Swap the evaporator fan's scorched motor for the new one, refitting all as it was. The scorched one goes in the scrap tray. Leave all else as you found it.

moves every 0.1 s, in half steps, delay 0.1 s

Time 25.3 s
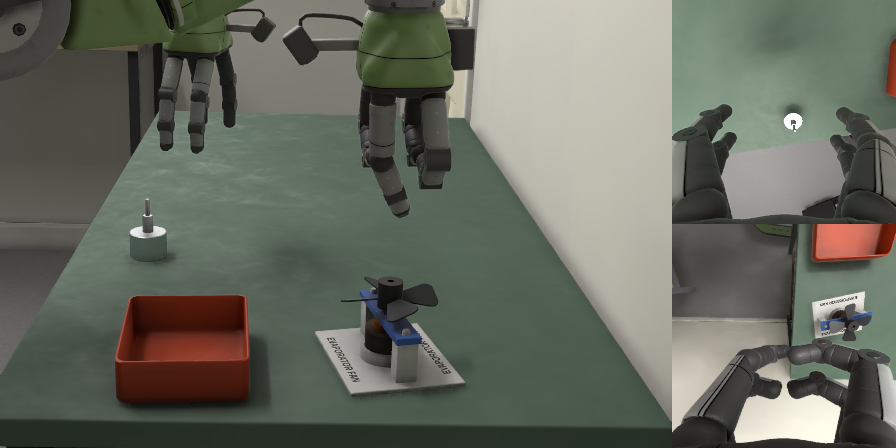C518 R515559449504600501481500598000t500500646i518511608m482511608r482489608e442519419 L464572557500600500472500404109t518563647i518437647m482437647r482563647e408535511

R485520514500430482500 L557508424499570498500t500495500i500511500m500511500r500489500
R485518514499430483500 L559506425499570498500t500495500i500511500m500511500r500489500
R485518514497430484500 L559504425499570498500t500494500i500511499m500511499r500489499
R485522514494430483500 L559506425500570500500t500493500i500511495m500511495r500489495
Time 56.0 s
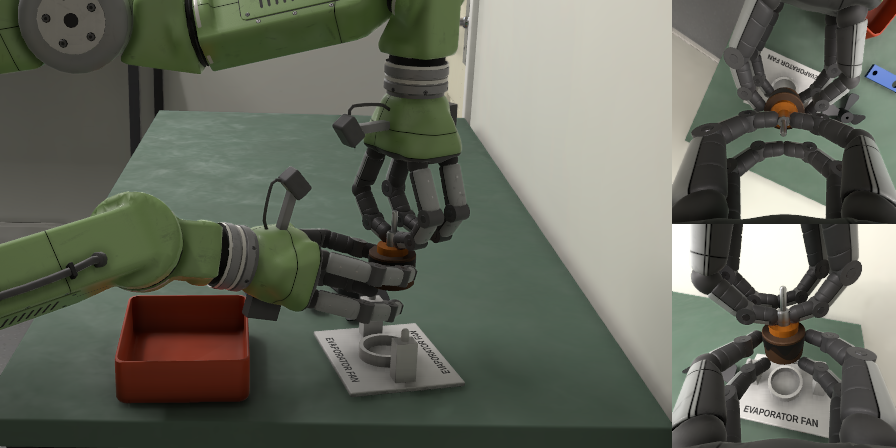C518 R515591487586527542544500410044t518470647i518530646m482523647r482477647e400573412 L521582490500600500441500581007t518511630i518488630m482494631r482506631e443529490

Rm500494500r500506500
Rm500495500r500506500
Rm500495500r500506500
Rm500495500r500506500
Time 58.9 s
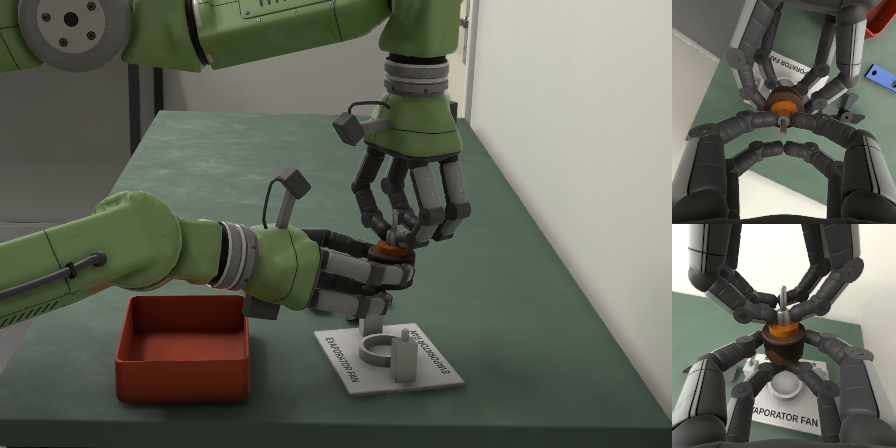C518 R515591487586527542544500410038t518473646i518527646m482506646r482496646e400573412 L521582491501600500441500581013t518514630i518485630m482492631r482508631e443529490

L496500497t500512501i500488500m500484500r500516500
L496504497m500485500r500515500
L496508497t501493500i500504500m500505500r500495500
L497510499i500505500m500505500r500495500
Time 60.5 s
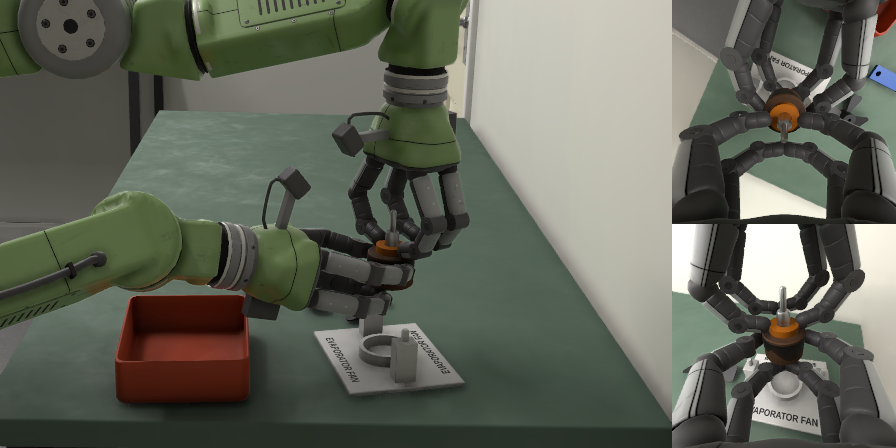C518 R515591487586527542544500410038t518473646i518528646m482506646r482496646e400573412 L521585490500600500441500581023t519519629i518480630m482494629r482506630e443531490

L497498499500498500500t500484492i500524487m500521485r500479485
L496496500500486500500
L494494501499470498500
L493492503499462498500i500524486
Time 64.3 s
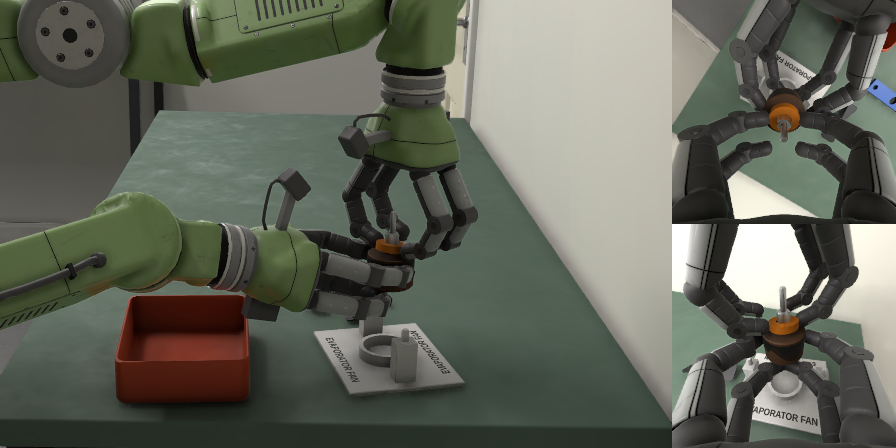C518 R515591487586528542544500410038t518473646i518528646m482506646r482496646e400573412 L520585491500600501431500572026t518521631i518479631m482482630r482519630e443533490

Lt500503500i500499500m500505500r500495500
Lm500505500r500495500
Lm500505500r500495500
Lm500505500r500495500
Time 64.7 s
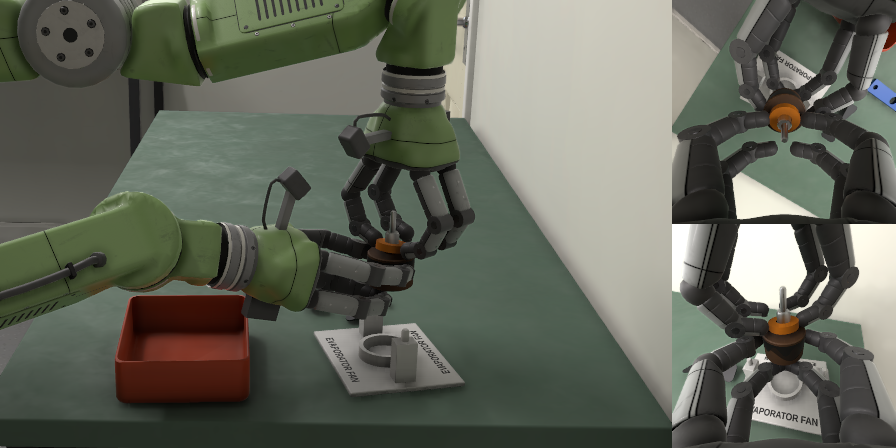C518 R515591487586527542544500410038t518473646i518527646m482506646r482496646e400573412 L520585491500600500431500572028t518523630i518479630m482487630r482513630e443533490

Lm500505500r500495500
Lm500505500r500495500
Lm500505500r500495500
Lm500504500r500495500
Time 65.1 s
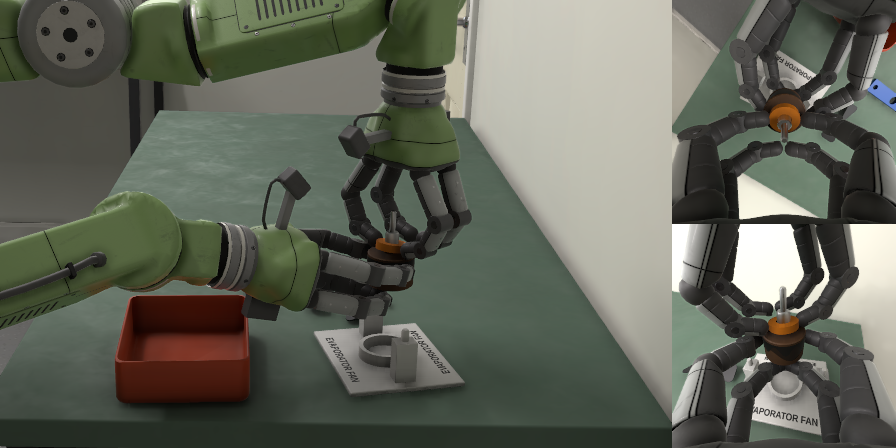C518 R515591487586527542544500410038t518473646i518527646m482506646r482496646e400573412 L520585491500600500431500572028t518523630i518479630m482493631r482507631e443533490

Lt500495499i500503499m500502498r500498498
L496496497500504500500t500492498i500508497m500506495r500494495
L498492496500510500500t500489497i500512495m500510493r500490493
L498488496499514498500i500512495m500510494r500490494
L498486496499514498500t500491497i500514495m500512494r500489494
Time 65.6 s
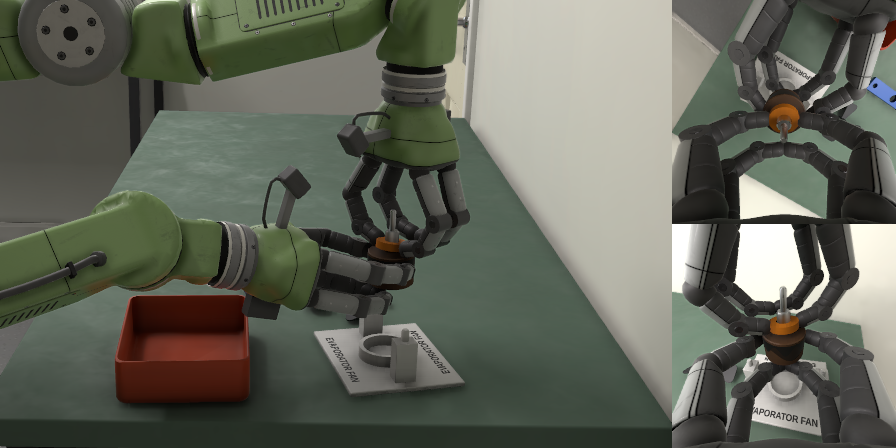C518 R515590487586527542544500410038t518473646i518528646m482506646r482496646e400573412 L520584491500600500434500575023t518519630i518480630m482494629r482506629e443532490

L498484496500512500500t500491496i500514494
L498484496500512500500
L498488496
hold
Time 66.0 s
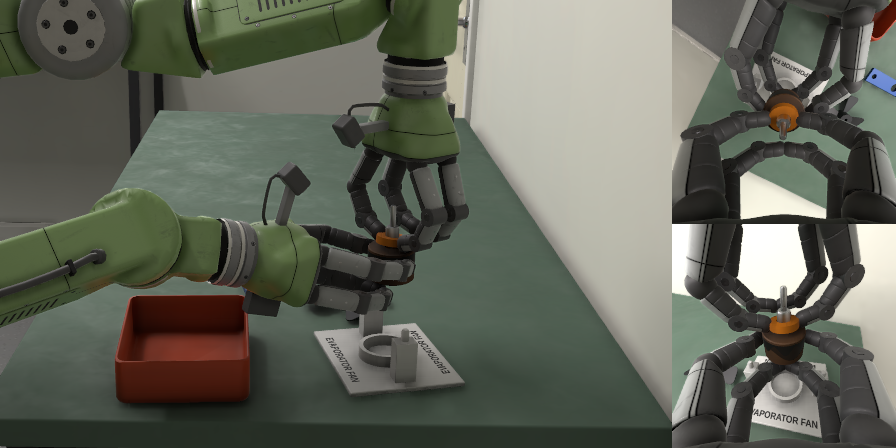C518 R515590487587526542544500410038t519473646i518528646m482506646r482496646e400573412 L520582490501600500441500581023t518519631i518480631m482495630r482506630e443531490

hold
L499482498
L499474498500502500500
L499468498
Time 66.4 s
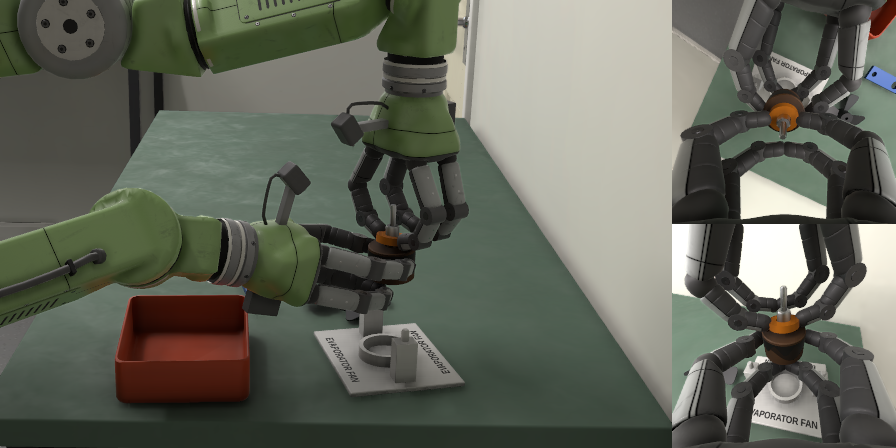C518 R515589487587526542544500410038t519473646i518528646m482506646r482496646e400573412 L521580490501600500441500581023t518519631i518480631m482495630r482506630e443530490

L499472498
L499478498
L496482497
L496488497
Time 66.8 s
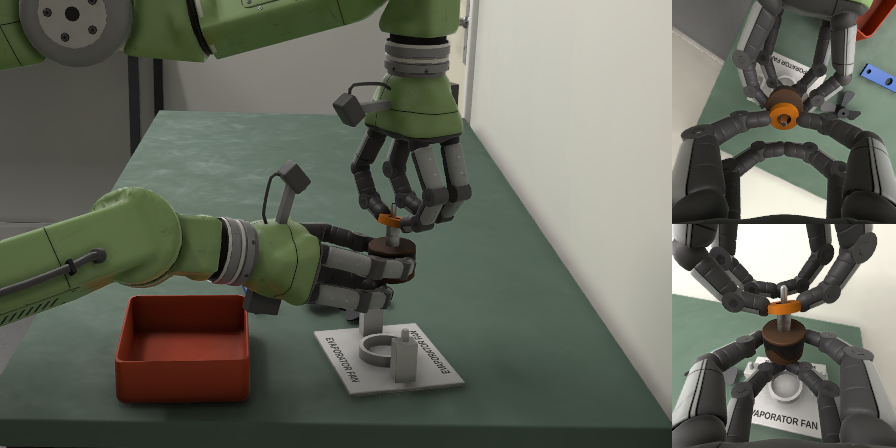C518 R515591487586527542544500410038t518473646i518528646m482506646r482496646e400573411 L521576490501600500442501581022t518519631i518480631m482495630r482506630e444527490

hold
L497498499
L496482500
L491466504
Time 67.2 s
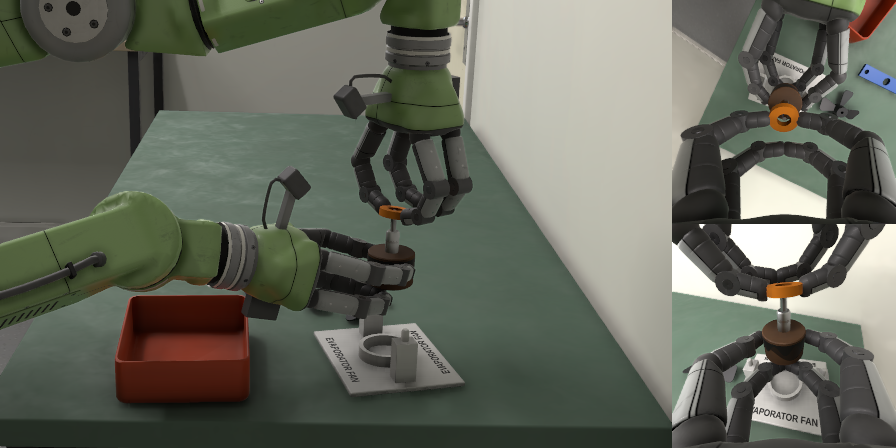C518 R515591487586527542544500410038t518473646i518528646m482506646r482496646e400573412 L521576490501600500442500581022t518519631i518480631m482495630r482506630e444526490

L470464525502500499500
R495496498499500503500 L444476549
R483494497497502512500 L426490564502500499500
R469492495492504526500 L419500572504500498500
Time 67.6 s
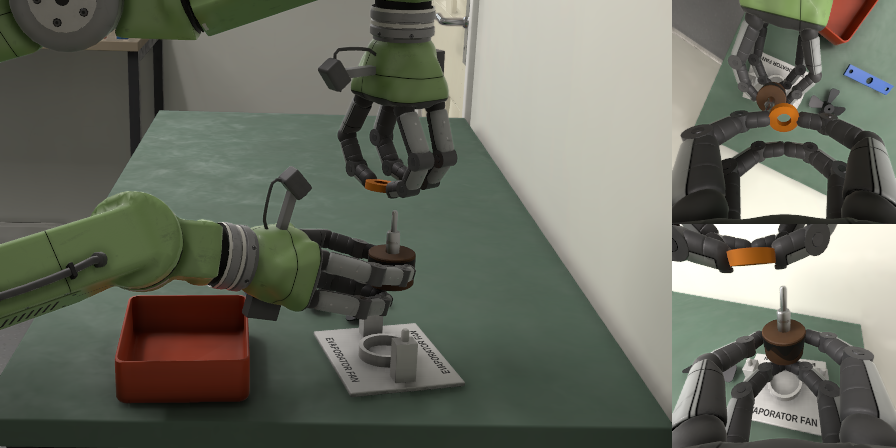C518 R514591486586529542544500410038t518473646i518528646m482506646r482496646e400573411 L514570497502600501442500581022t518519631i518480631m482495630r482506630e436526493

R451492495487506542500 L418512575
R437488493483508557500e504480509 L419520572503500501500e438540523
R429488492481510567500e526458532 L423524570503500501500e443554520
R427490491480510569500e523464525 L424528572503500501500e445558520
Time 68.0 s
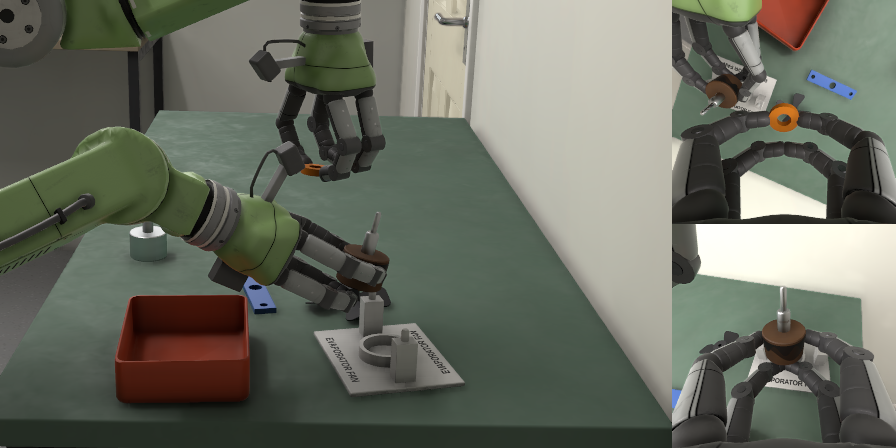C518 R503590485574558534539505408038t518473646i518528646m482506646r482496646e401568414 L497572512503600502442500581022t518519631i518480631m482495630r482506630e422535498

R428486492480510569500 L424528572504498500500e444548518
R426492493477512573500e532454529 L421532571e444548513
R428484492479512572500 L421528571503500501500
R427494491477512573500 L421532571503500501500
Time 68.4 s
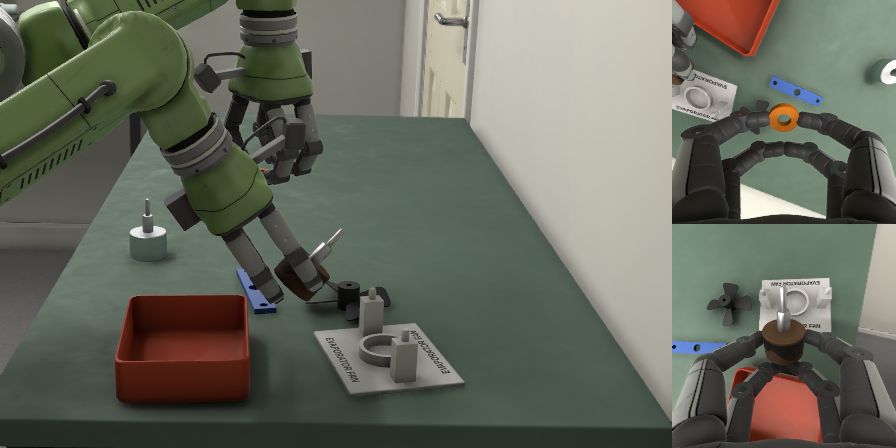C518 R485590483533593517527508404038t518473646i518528646m482506646r482496646e410557423 L480579529504600504441499581022t518519631i518480631m482495630r482506630e410544501

R429486492479510572500 L424526572504500498500e452536507
R429492490478510570500 L421528571e454536506
R431492491479510568500e535438521 L421528571504500500500e458528505
R436494491481510562500 L423528570e461520503
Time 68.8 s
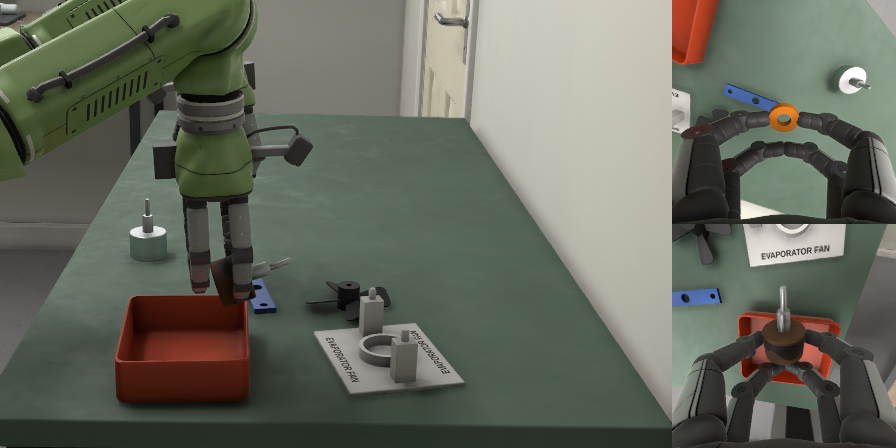C518 R472589481491600503518505402038t518473646i518528646m482506646r482496646e421541430 L466584543506600506441499581022t518519631i518480631m482495630r482506630e400551502

R449498491485508552500 L427528566503500501500e469520504
R465492492489506536500e524460513 L435520560502500499500e473514504
R480498494493504519500 L448520545502500499500e481514502
L464510531e487508502
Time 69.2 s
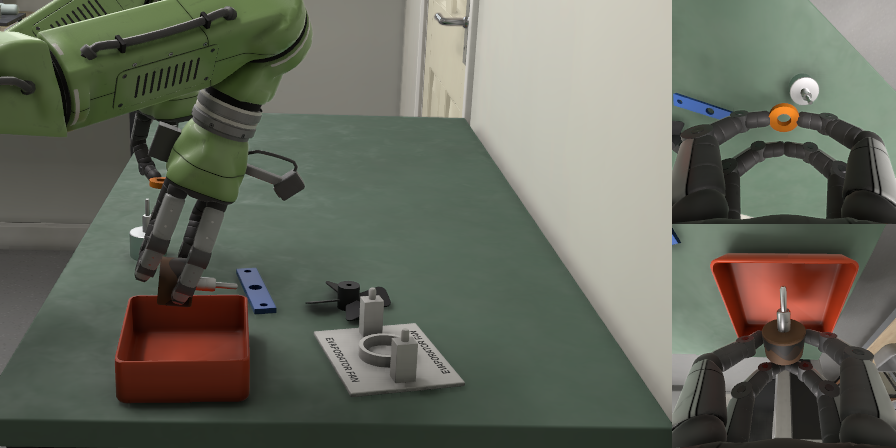C518 R461588480460592496512500401038t518473646i518528646m482506646r482496646e427533433 L452590556507600507441498581022t518519631i518480631m482495630r482506630e394554503

L480502514e494504501
Re503468501 Le497500499
L497500499
hold
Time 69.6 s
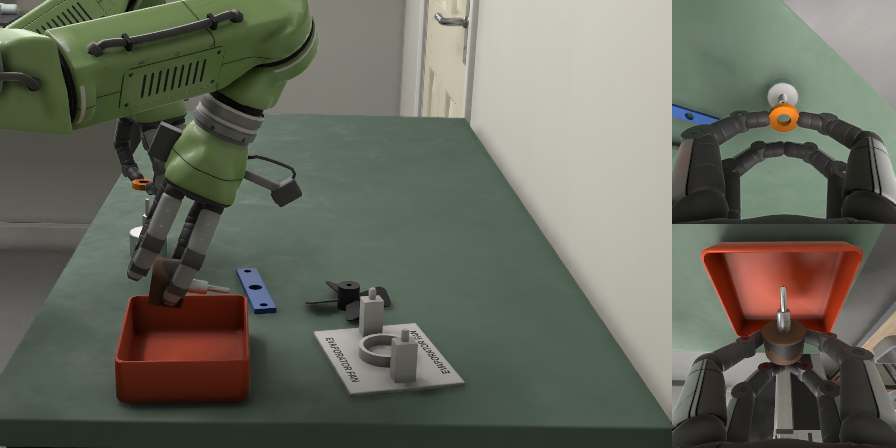C518 R461588480459591495512500401038t518473646i518528646m482506646r482496646e427529434 L449591559507599508441498581022t518519631i518480631m482495630r482506630e393554503

hold
R504510498 L499510498
R508524498 L501524497502498499500
R505534497 L501534497
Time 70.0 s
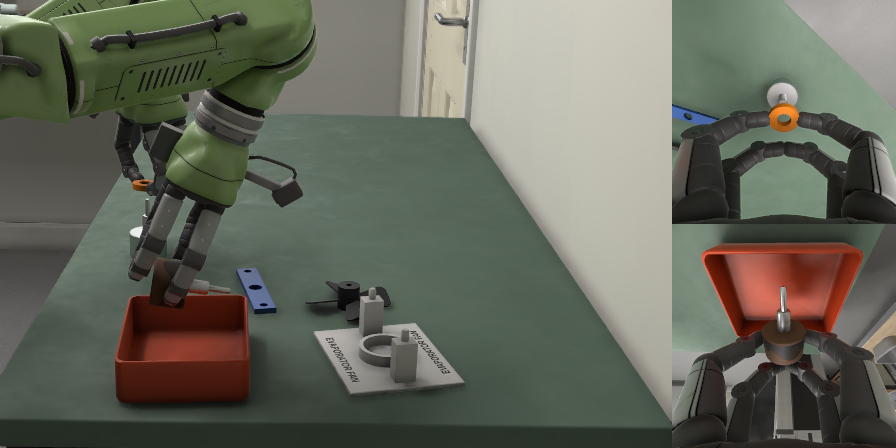C518 R462590480459591495512500401038t518473646i518528646m482506646r482496646e428530434 L449593559506600507441498581022t518519631i518480631m482495630r482506630e393556503

R501538497 L499534498
R498538496 L497528499
R498536496 L497518499
R499528498 L496510497
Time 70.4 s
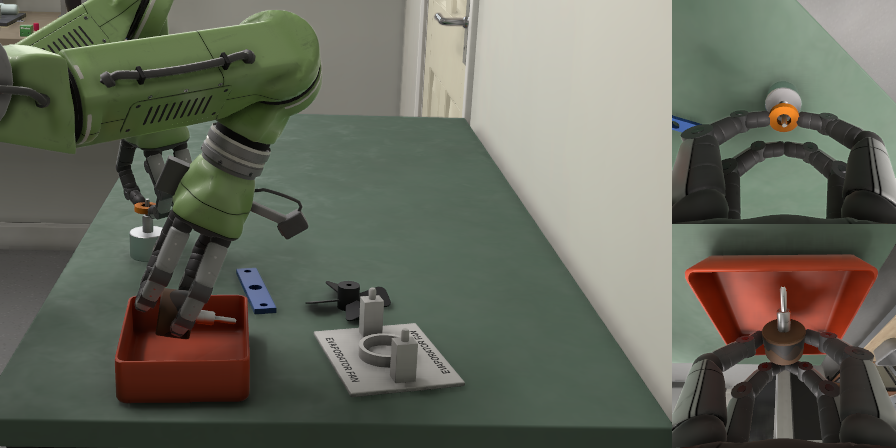C518 R463598480459591495512500401038t518473646i518528646m482506646r482496646e428536434 L449600560507599508441497580022t518519631i518480631m482495630r482506630e393560502

R499520498
R499514498
R499512498 L499498498t500490495i500513495r500488493
R499508498
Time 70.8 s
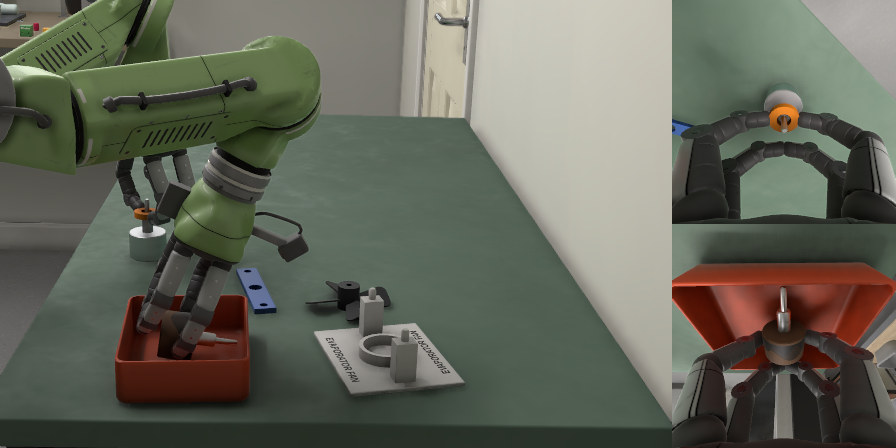C518 R463602480459591495512500401038t518473646i518528646m482506646r482496646e429538434 L449600559507599508441497580022t518519631i518480630m482495630r482506630e392560502

hold
hold
R496500497
R496502497t500515495i499477493m500480489r500521488 L499504498t500494496i500509496m500508495r500492495
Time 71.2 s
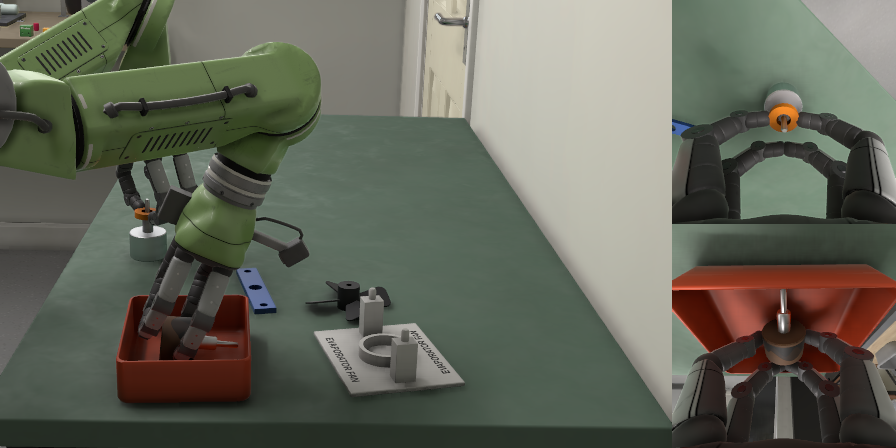C518 R463603480459591495512500401038t518473646i518528646m482506646r482496646e429538434 L449600560507599508441497580022t518518631i518480631m482495630r482506630e393560502

R496504497t500504499i500494499m500495498r500505498 L499502498t500499499i500503499m500502499r500498499
Rt500499500i500501500m500501500r500499500 L497498499t500501500i500499500m500499500r500501500
R499504498t500499500i500501500m500501500r500499500 L497498499t500501500m500498500r500502500
Rt500499500i500502500m500501500r500499500 Lt500502500i500498500m500498500r500502500
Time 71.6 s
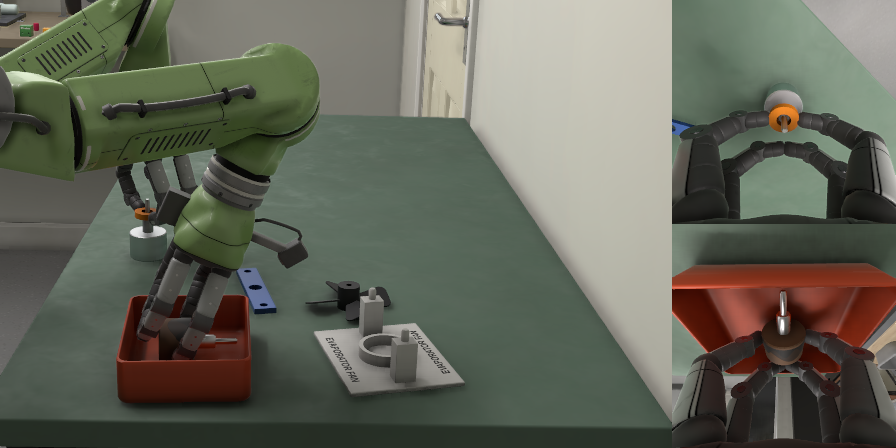C518 R463603480460591495512500401042t518471646i518529646m482508646r482494646e429538435 L449600560507599508441497580025t518520630i518478631m482494631r482507630e393560502

Rt500498500i500502500m500502500r500498500 L499500498495500504500t500503500i500498500m500498500r500502500
R496498497t500493500i500507500m500509500r500491500 L499498498491500509500t500507502i500494500m500491500r500509500
Rt500487500i500512500m500520500r500480500 L499492498489500510500t500508501i500491500m500483500r500516500
Rt500490500i500509500m500524500r500475500 L499484498490502507500t500491499i500505499m500495500r500504500
